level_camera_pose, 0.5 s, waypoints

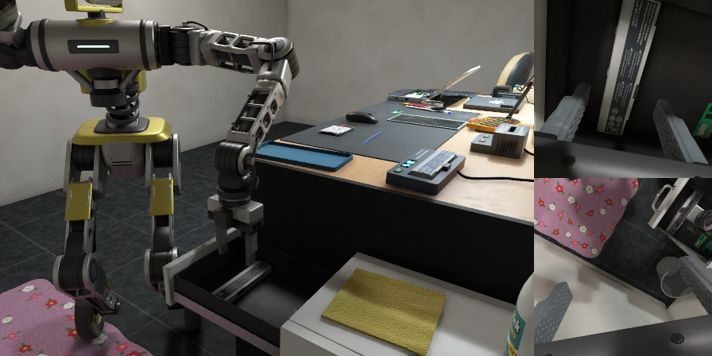R -325 -70 758, 0 100 0, 99 0 14, 110. L -63 442 738, 0 100 0, 80 0 -60, 66. Camera 534, 0 35 94, 100 0 0
R419482440500600500599500514110 L484610434500600500580500440066

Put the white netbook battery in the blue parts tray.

L484628434500600500580500440066
